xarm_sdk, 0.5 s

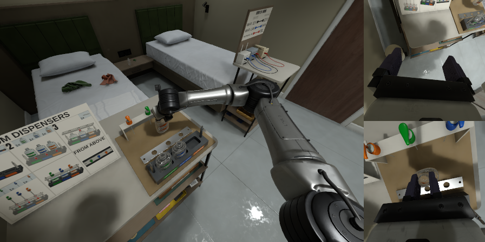R 586 -339 171, 51 -13 -85, -24 -97 0, 22. L 336 398 327, 61 -48 -63, -57 -82 7, 94. Base. Head -49 47. Camera 212 -60 625, 44 -51 -74, -76 -66 0
right.set_servo_cartesian([585.7, -338.7, 171.0, -179.8, -32.0, -14.2])
right.set_gripper_position(202)
left.set_servo_cartesian([335.7, 398.4, 327.2, 173.7, -50.6, -29.7])
left.set_gripper_position(850)
base.move(0.0, 0.0, 0.0)
head.move(-49.1, 47.3)

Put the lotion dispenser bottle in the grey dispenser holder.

right.set_servo_cartesian([483.6, -383.5, 174.4, -179.9, -31.6, -17.5])
right.set_gripper_position(6)
left.set_servo_cartesian([335.4, 398.4, 327.1, 173.7, -50.5, -29.7])
base.move(0.0, -0.3, 0.0)
